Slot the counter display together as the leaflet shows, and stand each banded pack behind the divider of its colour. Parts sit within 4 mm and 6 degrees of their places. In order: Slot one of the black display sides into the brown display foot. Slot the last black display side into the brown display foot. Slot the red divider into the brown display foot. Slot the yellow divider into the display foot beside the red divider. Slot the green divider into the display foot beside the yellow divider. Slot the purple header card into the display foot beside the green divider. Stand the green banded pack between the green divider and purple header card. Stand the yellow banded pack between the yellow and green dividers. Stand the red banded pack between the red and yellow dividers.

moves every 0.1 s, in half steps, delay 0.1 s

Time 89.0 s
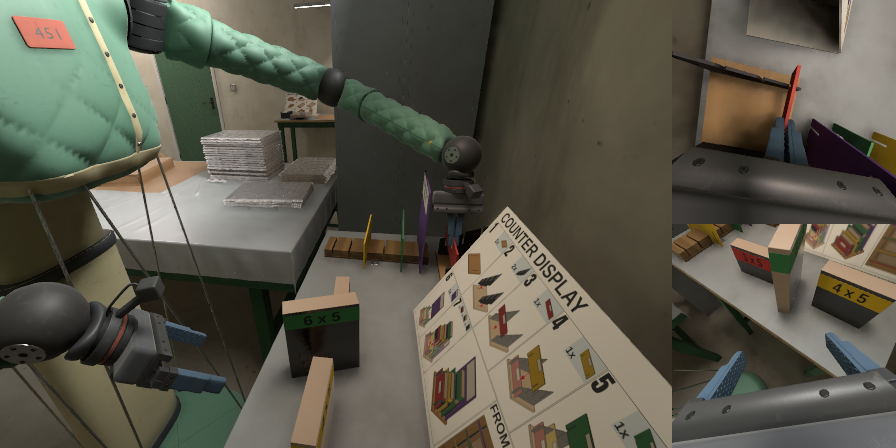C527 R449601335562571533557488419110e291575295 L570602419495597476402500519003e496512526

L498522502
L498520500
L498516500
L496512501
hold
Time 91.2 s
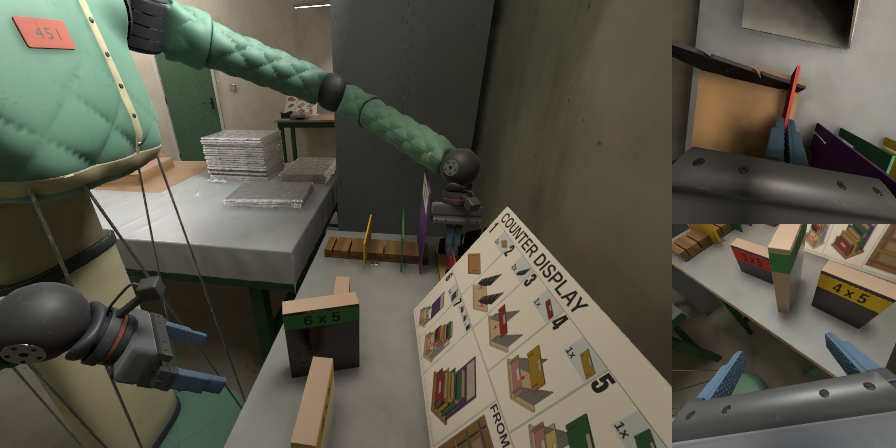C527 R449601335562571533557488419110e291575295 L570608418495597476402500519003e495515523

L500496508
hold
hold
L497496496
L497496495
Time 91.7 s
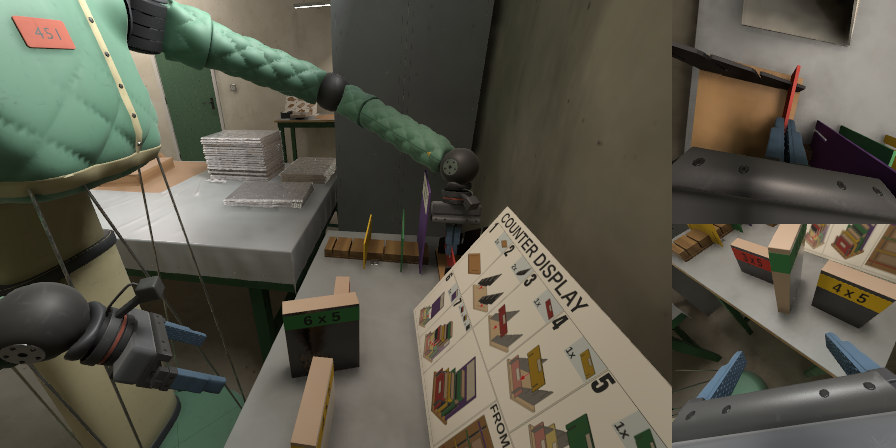C527 R449601335562571533557488419110e290575295 L570608419495597476402500519003e495515524

hold
hold
hold
L498500500496500499500
L501506504494500499500
L499512506494502501500
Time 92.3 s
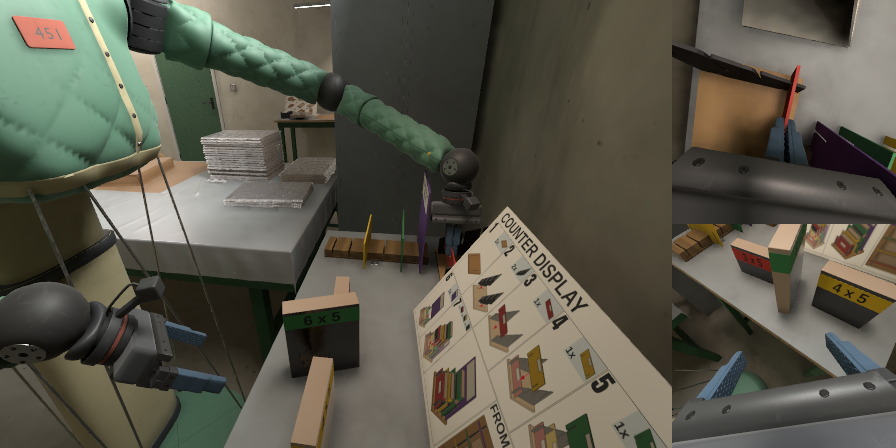C527 R449601335562571533557488419110e291575295 L570608419495597476402500519003e495515524

L499514506
L500516502
L500514500500500498500
L498512498
L498508500
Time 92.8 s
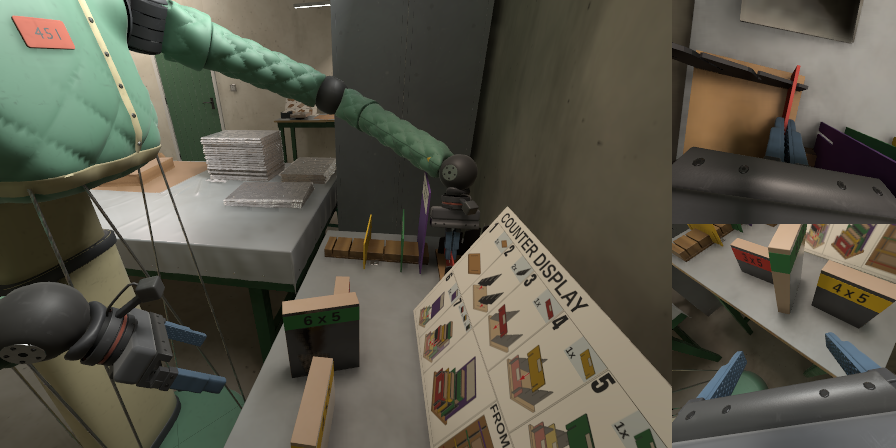C527 R449601335562571533557488419110e291575295 L570612420495596473402500520003e494518524

L498508500
L498510500
L498512500
L498512498
hold
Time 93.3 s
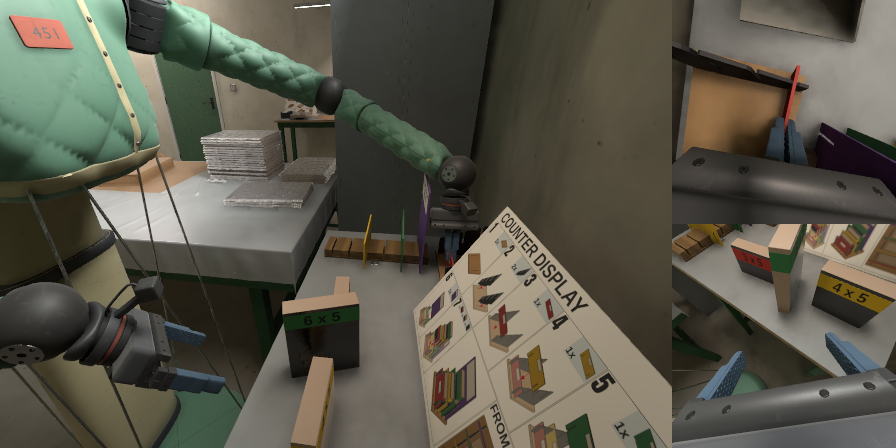C527 R449601335562571533557488419110e291575295 L570613420495596473402501520003e494518524

L498510500
L498506500
L498502500500500500521
hold
hold
hold
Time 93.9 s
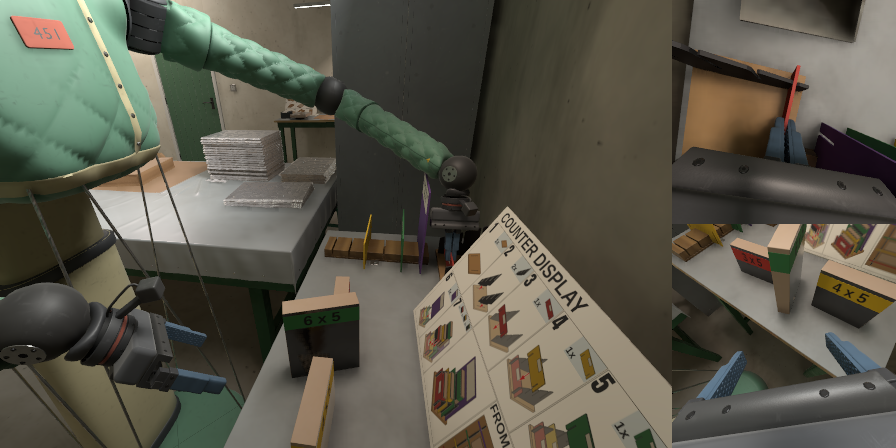C527 R449601335562571533557488419110e291575295 L571613420495596473402500520010e494518524

hold
hold
hold
hold
L496496501
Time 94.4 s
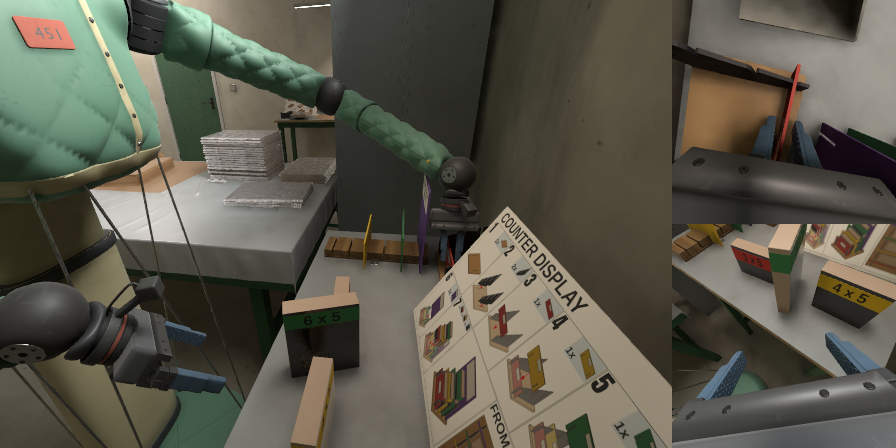C527 R449601335562571533557488419110e290575295 L570613420495596473402501520024e494518524

hold
hold
hold
L498476498
L498452500
L502434500e511470504
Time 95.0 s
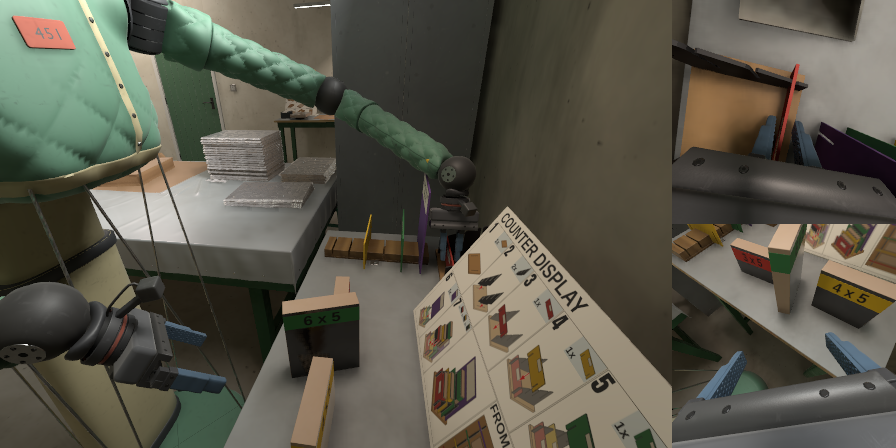C527 R449601335562571533557488419110e291575295 L570610420495596473402501520024e494516526

L506424501500500500510
L510408500
L515402501
L511396506
L502394510498500502500
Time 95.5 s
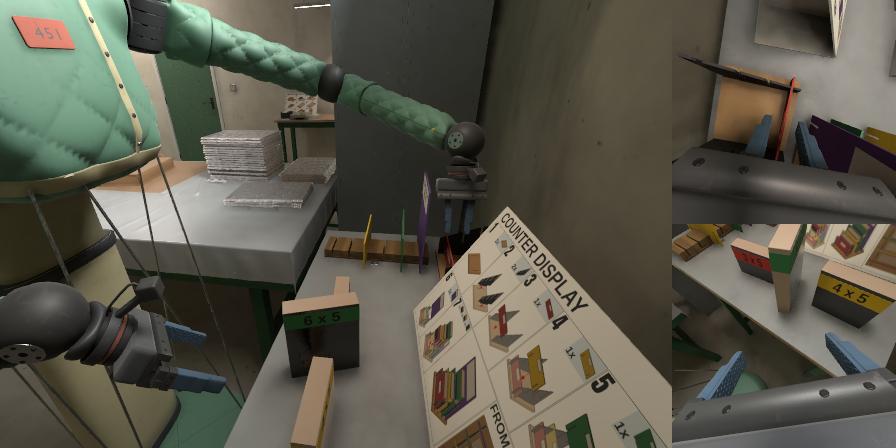C527 R449601335562571533557488419110e291575295 L573588421495596472402501520034e495505530

L489394515494500501500
L476398523492500502500
L458408533492500502500
L440426539493500504500e465470558
L426454546493500504500e456474564
